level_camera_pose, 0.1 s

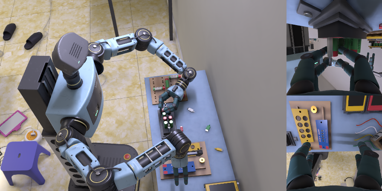R 35 1257 566, 0 100 0, 8 0 -100, 112, tips 19 -66 131, 19 66 131, -19 66 131, -19 -66 131. L -18 1332 915, -63 25 -74, 76 0 -65, 17, tips 19 17 131, 19 -16 131, -19 -15 131, -19 15 131. Base. Camera 1411, -7 80 60, 100 9 0
R509814392500600500508500400112t500500500i500500500m500500500r500500500 L496833479437525426576500435017t500500500i500500500m500500500r500500500 B500500500

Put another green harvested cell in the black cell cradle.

L496833479437525426576500435016i500500501m500499500r500501500
